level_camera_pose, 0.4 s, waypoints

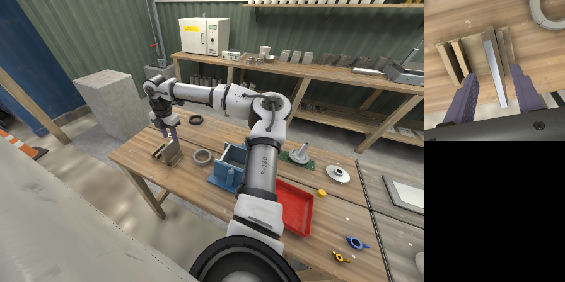R -185 419 461, -1 100 0, 89 0 -45, 40. Base. Camera 562, 0 69 72, 100 0 0
R454605365499600500589500455040 B500500500

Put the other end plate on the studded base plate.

R453618364499600500589500455040
